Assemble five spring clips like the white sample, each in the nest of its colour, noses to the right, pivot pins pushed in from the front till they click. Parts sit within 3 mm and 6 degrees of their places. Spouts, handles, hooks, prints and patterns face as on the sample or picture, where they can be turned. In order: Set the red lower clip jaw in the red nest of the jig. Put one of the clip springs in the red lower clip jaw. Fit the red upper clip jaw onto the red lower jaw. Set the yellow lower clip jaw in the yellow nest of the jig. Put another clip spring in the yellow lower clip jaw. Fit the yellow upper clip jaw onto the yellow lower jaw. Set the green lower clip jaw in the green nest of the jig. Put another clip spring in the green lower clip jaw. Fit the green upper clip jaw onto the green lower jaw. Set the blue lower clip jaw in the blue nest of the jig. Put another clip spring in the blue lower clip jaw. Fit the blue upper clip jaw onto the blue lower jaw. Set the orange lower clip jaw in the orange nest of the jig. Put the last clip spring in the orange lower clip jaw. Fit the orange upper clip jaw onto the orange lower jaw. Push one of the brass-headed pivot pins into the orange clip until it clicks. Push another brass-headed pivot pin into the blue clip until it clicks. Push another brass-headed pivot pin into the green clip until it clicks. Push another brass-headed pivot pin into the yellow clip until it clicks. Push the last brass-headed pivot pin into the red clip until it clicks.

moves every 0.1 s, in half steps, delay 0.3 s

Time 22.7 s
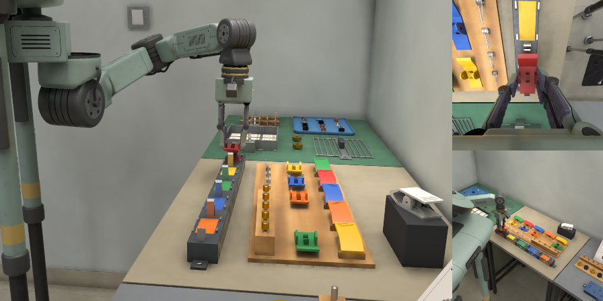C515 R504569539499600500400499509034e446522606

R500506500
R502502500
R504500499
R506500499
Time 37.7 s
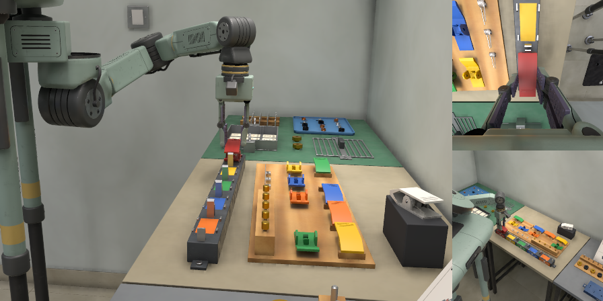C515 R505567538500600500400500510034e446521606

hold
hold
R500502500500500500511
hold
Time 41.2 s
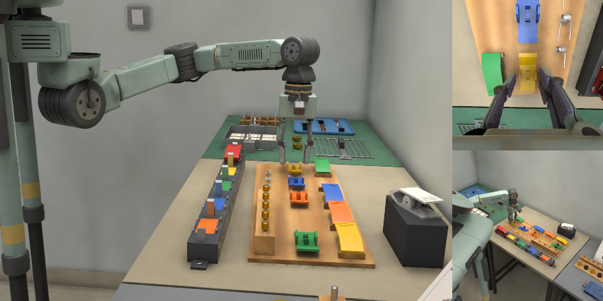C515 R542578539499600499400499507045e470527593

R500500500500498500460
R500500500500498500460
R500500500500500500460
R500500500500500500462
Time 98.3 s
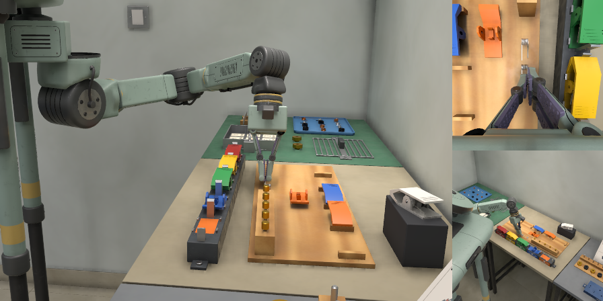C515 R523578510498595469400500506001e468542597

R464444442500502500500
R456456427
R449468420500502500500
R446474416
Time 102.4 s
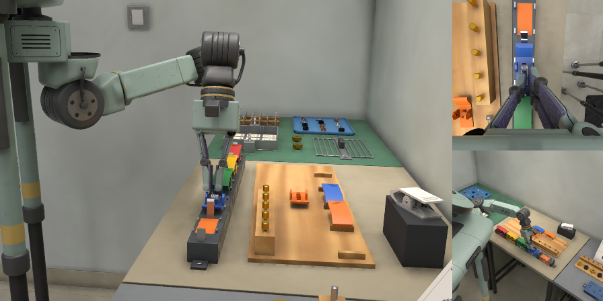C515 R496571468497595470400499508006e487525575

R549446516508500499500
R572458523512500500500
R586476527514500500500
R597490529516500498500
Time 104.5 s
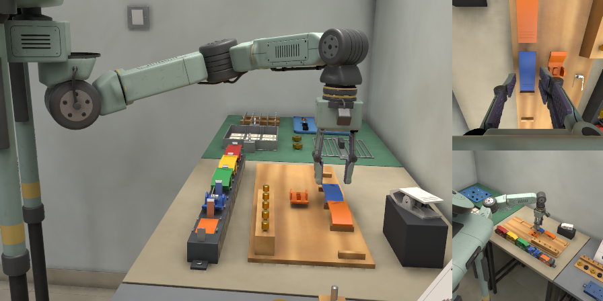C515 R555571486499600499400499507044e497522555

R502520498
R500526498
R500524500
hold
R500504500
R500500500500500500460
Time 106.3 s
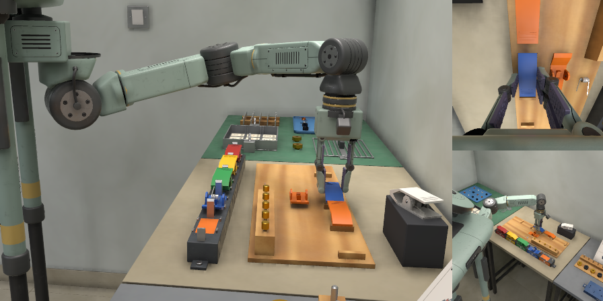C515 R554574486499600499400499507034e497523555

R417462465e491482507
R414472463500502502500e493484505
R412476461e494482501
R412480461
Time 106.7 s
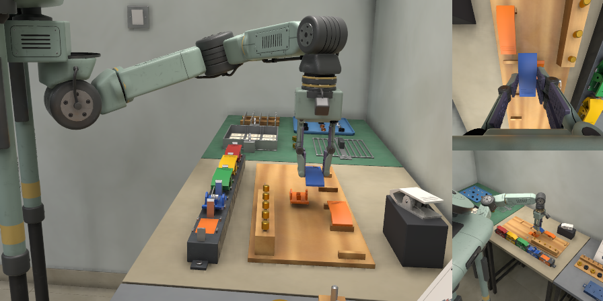C515 R539564479500600499400500507034e495517557

R408484462
R410490462498502502500
R410494460
R414504461
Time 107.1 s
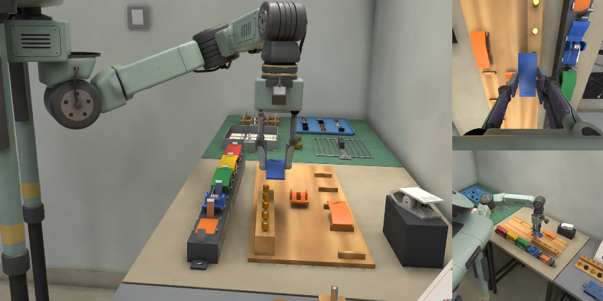C515 R520560471500600499400500508034e493513557

R423514466500502500500
R444520475
R474522487
R491516495
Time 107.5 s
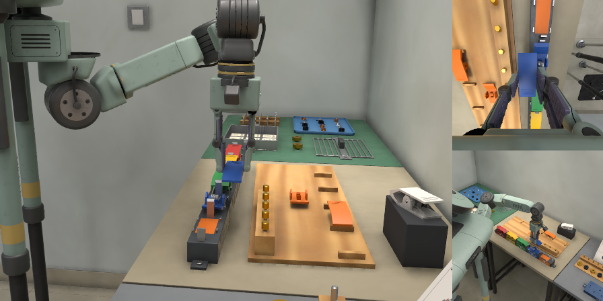C515 R503560464499600499400500509034e493510554

hold
hold
hold
R500500500
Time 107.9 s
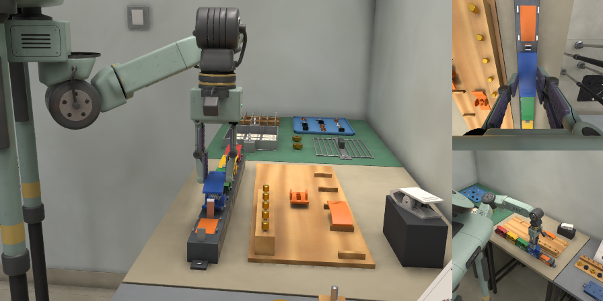C515 R497564461499600499400499510034e494510552

hold
hold
R498502500
hold
R500502502
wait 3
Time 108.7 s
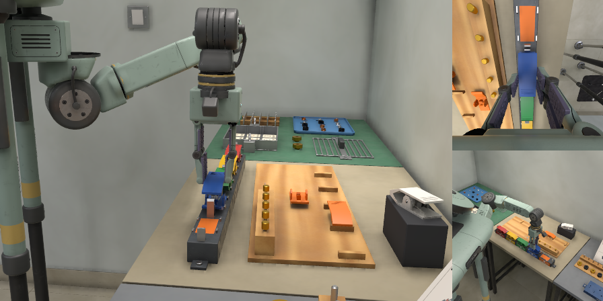C515 R497564461499600499400500510034e494510552

R500506500
R500514500
R500520500
R500520500
R500518500
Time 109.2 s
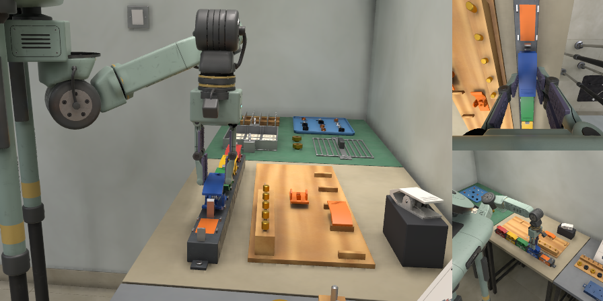C515 R497565461499600499400499510034e494511552

R500514500
hold
R500502500
hold
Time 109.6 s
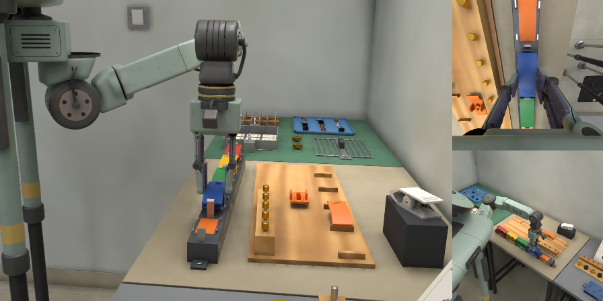C515 R497569461499600499400499510034e495513552

hold
hold
hold
R500502500500500500511
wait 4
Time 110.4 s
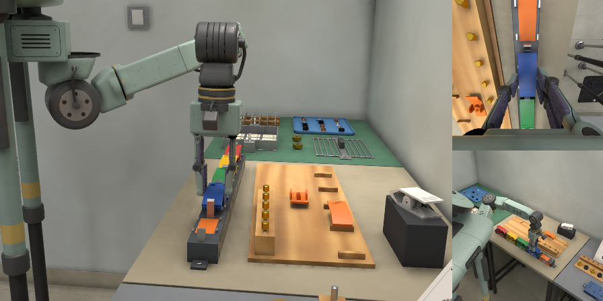C515 R497570461499600499400499510036e495513552

hold
R500486500
R504470501
R522462515
R544462528500498500500
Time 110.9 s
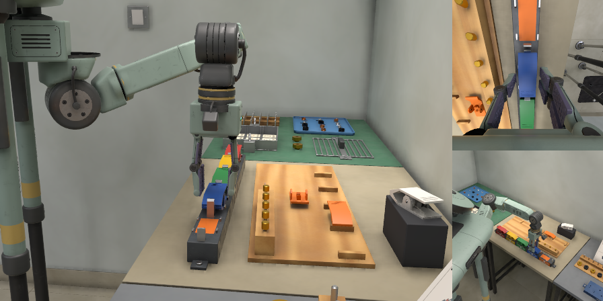C515 R497569461499600499400499510045e495512552

R564472540
R575488548
R582502552502498500500
R582508552
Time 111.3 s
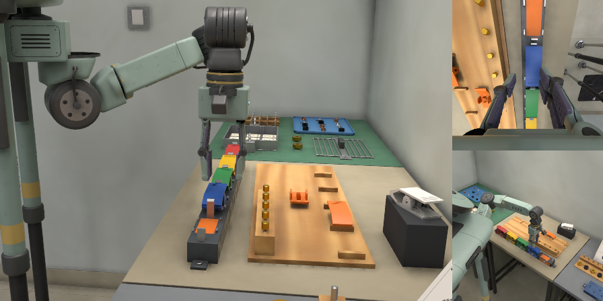C515 R502562464499600498400500509045e493511555

R579514550500498500500
R579522550
R573534547
R562540540502498498500
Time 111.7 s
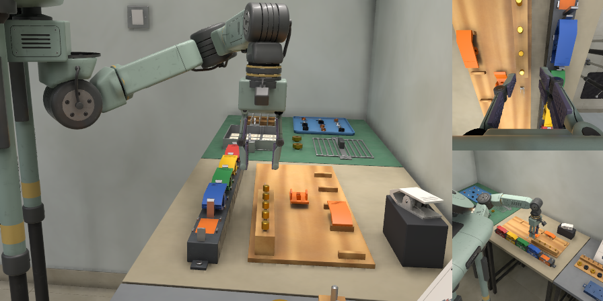C515 R522562477499600499400499508045e492515562

R540538525
R522530511
R506516503
hold
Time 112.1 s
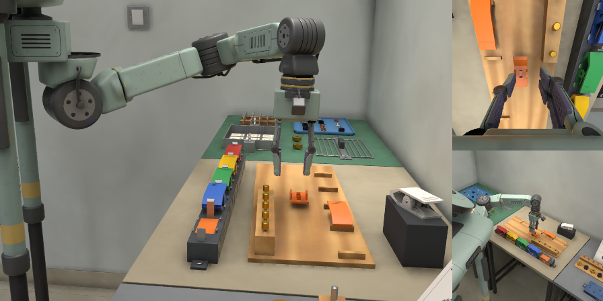C515 R537569486499600499400499507045e492520564

hold
R500500500
hold
hold
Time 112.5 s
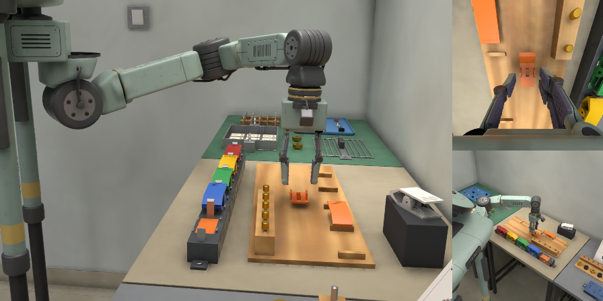C515 R538572487499600499400499507045e492521565

hold
R500514500
R502528500
R502536500
R500532500
R500520500
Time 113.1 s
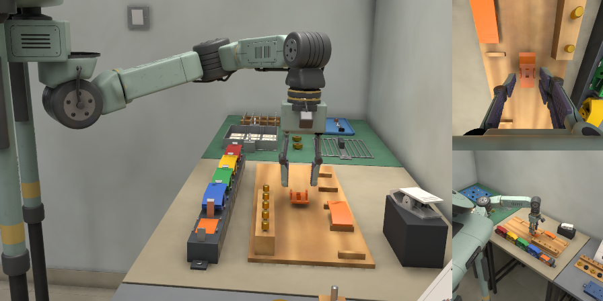C515 R538574487499600499400499507045e492522565

R500506500
hold
R500498500500500500460
R500500500500500500460
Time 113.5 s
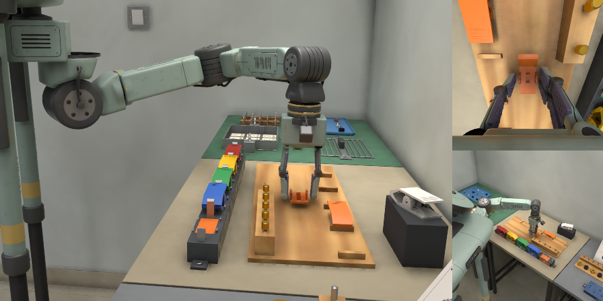C515 R538580487499600499400499507045e493525565

R500500500500500500460
R500500500500500500461
hold
hold
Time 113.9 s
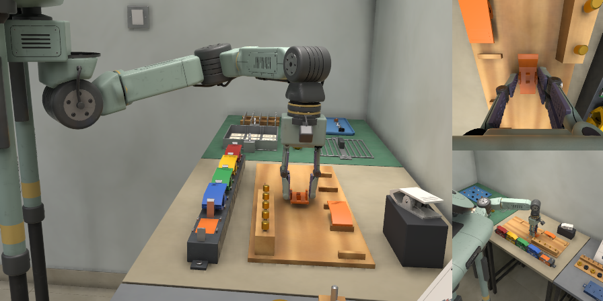C515 R538580487499600499400499507034e493525565

hold
hold
R500484498
R495464495
R478446475
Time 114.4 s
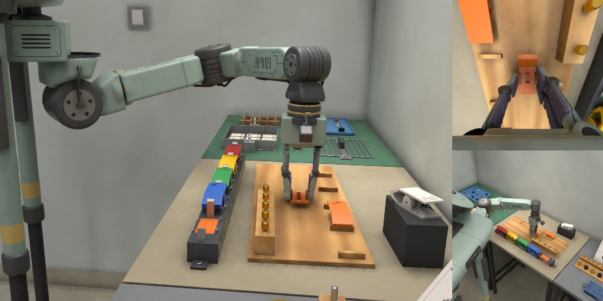C515 R538580487499600499400499507034e493525565

R459438453500502500500
R445444437
R438454428
R435464420
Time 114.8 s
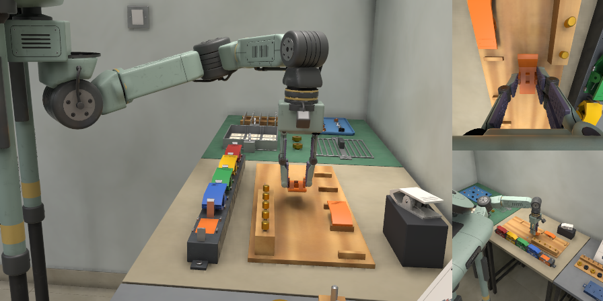C515 R534569482500600499400500507034e493519562

R433474420500502502500
R433482422
R433484420498502500500
R430490416
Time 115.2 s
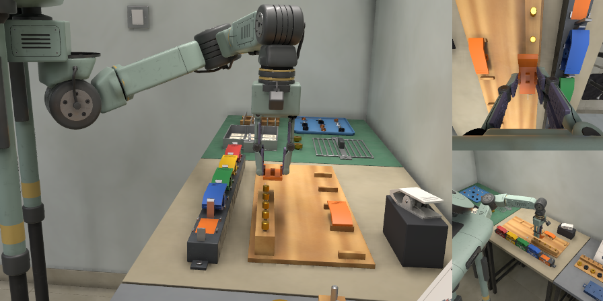C515 R521561467500600500400500508034e495514554

R430496416
R435506422500502500500
R440514427
R457522449
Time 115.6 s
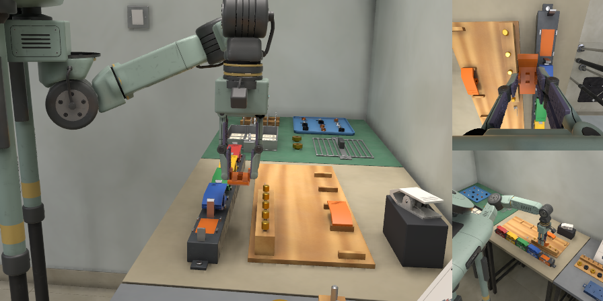C515 R506559449499600500400500509034e497509541

R478524473
R490518489
hold
hold
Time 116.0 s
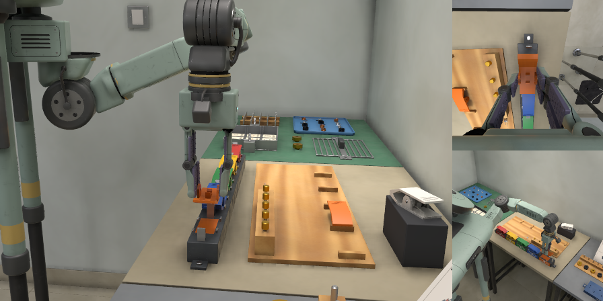C515 R495562436500600500400500510034e498508527

hold
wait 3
R502516500
R502532500
R500536500
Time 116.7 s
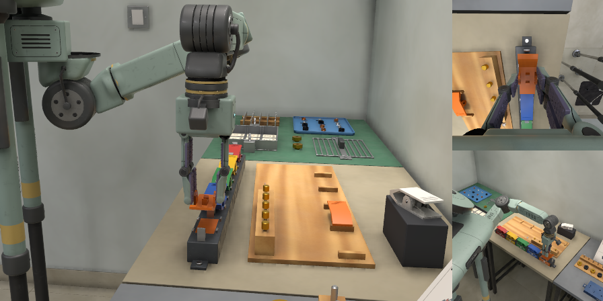C515 R494564435499600499400499510034e498509526

R500532500
R500520500
R500512502
hold
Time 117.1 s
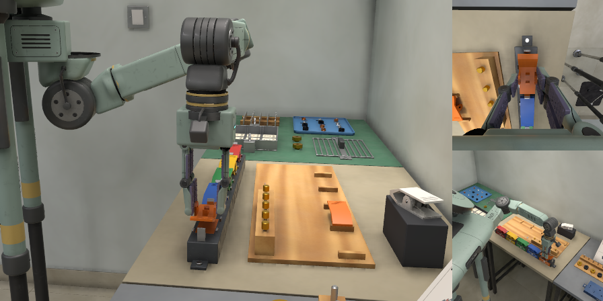C515 R494570435499600500400499510034e500512526

R502502500
R504500499
R504502499
R504506499
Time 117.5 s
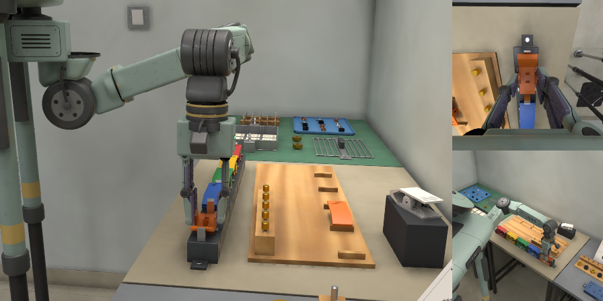C515 R495572435499600499400499510034e500513526

R502510500
R502508500
hold
R502504500
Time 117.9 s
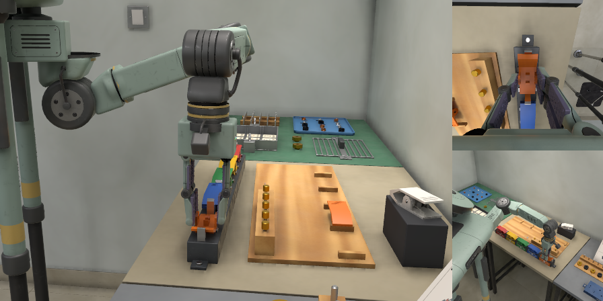C515 R495573435499600500400499510034e500513526

hold
R502504500500500500510
hold
hold
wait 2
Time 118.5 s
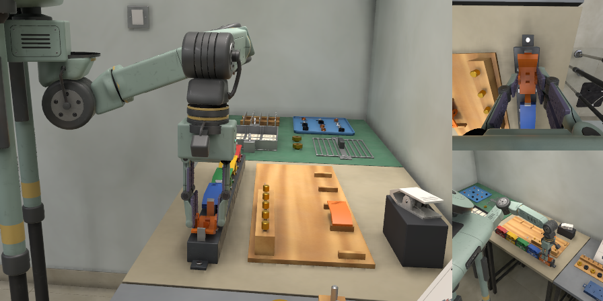C515 R495573435499600500400499509036e500513526

hold
R500484500
R500466500
R503452506498500500500
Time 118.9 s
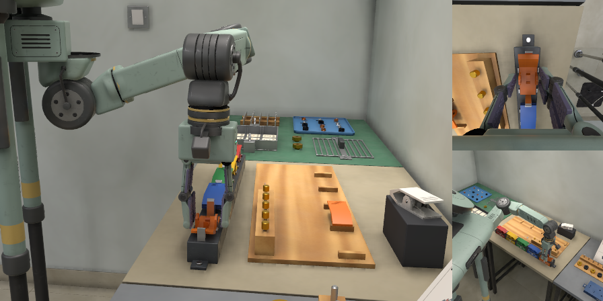C515 R495574435499600500400499510044e500514526

R506446515496500501470
R520454544492500501500
R532470572490498501500
R538486590488498502500e490524606
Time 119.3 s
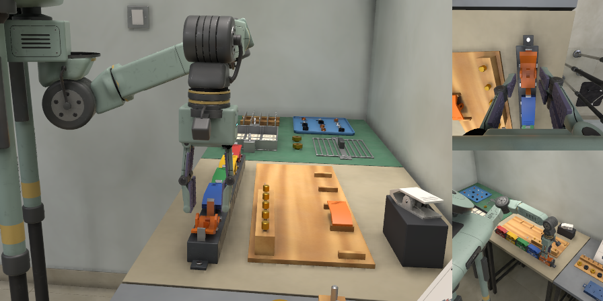C515 R495566436499600498400499510044e499511526

R538496592486500502500
R541504593488500502500
R541508593488498502500
R541512593488498502500
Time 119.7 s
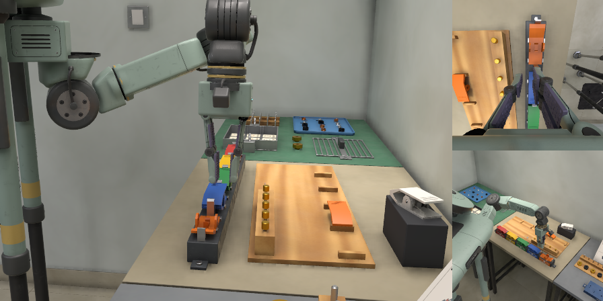C515 R503560455498599488400499509014e496514551

R541516593490498501500
R539520594490498501500
R538524592490500501500
R538532590490500501500
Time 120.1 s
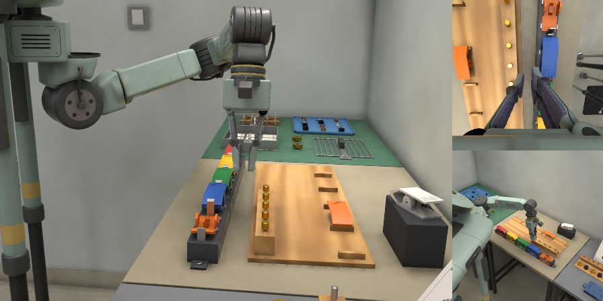C515 R513562476498598479400499508014e488523573

R535538578490498501500
R523538553
R512532527
R503518508
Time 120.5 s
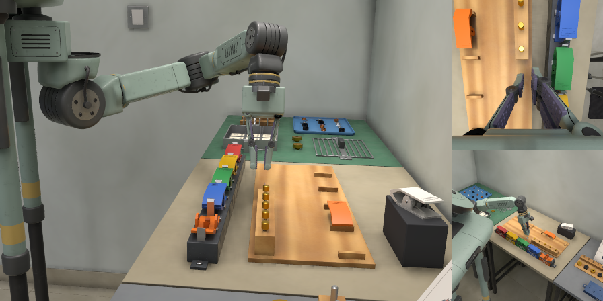C515 R521569495497595470400499507014e478535588

R500504502
hold
hold
hold
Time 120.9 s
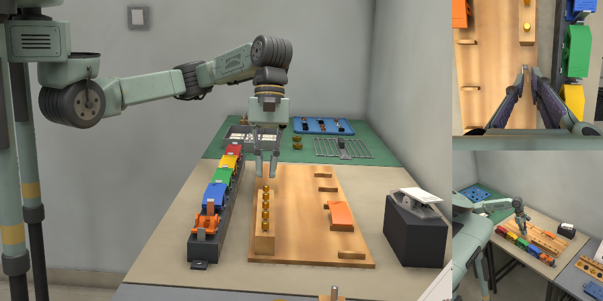C515 R522573498497595470400499507014e476538590

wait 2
R500512498
R500524498
R500528500
R500526500
R500514500
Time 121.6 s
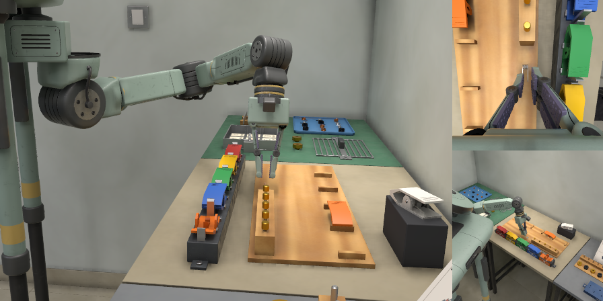C515 R522575498497595470400499507014e476539590

hold
hold
R500500500498500500486
hold
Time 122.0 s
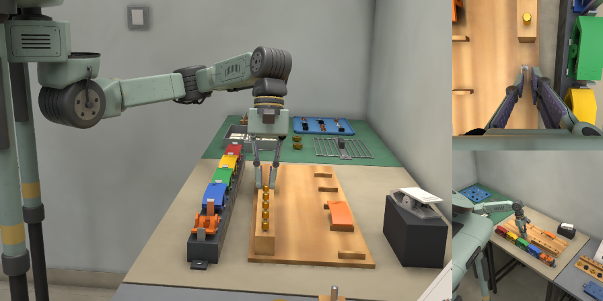C515 R522579498497595470400499507014e476540590

R500500500500500500500
hold
hold
hold
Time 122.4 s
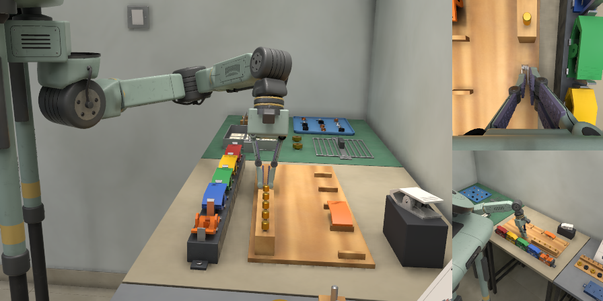C515 R522579498497595470400499507002e476541591

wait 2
R500484500
R497466494
R486446474
R475434451
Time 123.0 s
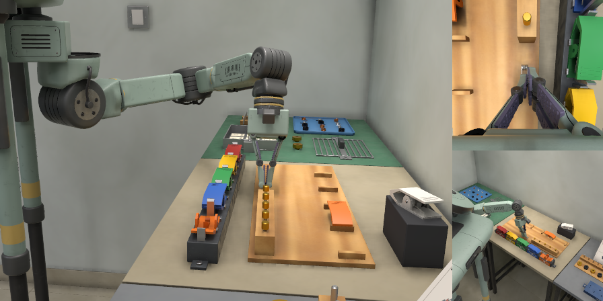C515 R522579498497595470400499507001e476540590

R465438432500502500500
R459450421
R456460411
R456468411
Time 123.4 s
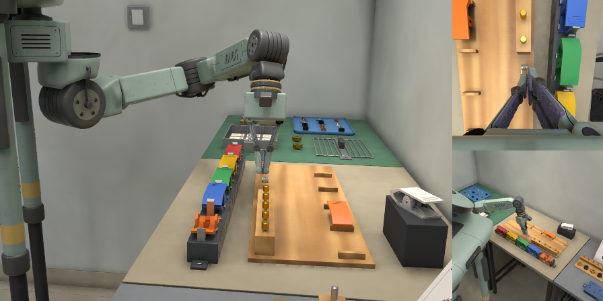C515 R519568492497595470400499507001e479534587

R456476411
R453482407500502500500
R454492409
R454502409
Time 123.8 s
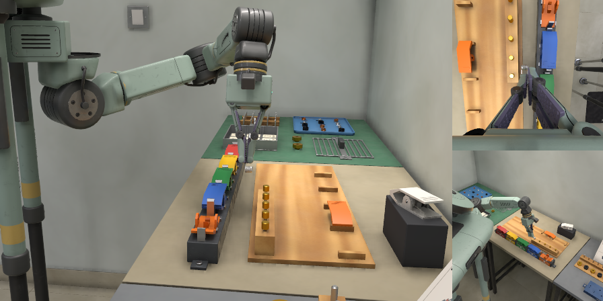C515 R510559474497595470400499507001e487525576

R456516413
R462530424498502500500
R475536451
R489536477
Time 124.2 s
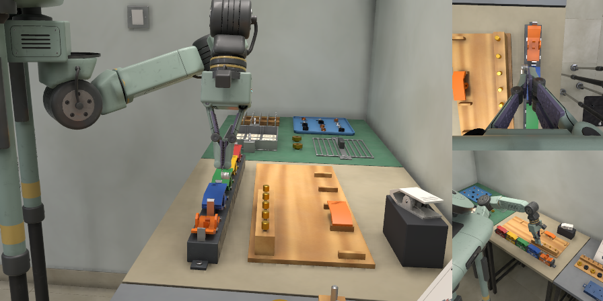C515 R498557451497596471400499508001e495517555

R499520494
R500506500
hold
hold
